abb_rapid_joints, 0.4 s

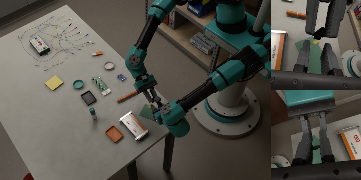R joints -7 60 62 49 54 -103, 779 -2 161, 14 85 -50, 98 -17 -2, 17. L joints -4 71 44 43 78 73, 781 26 123, -16 -87 -46, -99 17 2, 24. Camera 1270 551 1280, -34 -47 -82, -77 64 -5
T_ROB_R: MoveAbsJ [-7.3,60.1,62.2,48.8,53.5,-102.7], vmax, fine, tool0;
T_ROB_R: g_MoveTo 16.9;
T_ROB_L: MoveAbsJ [-4.0,70.6,43.7,43.4,78.4,73.0], vmax, fine, tool0;
T_ROB_L: g_MoveTo 23.9;

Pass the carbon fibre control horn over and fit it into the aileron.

T_ROB_R: MoveAbsJ [-8.5,59.7,63.6,46.9,43.8,-93.2], vmax, fine, tool0;
T_ROB_R: g_MoveTo 0.0;
T_ROB_L: MoveAbsJ [-0.3,65.9,48.2,42.3,80.9,70.6], vmax, fine, tool0;
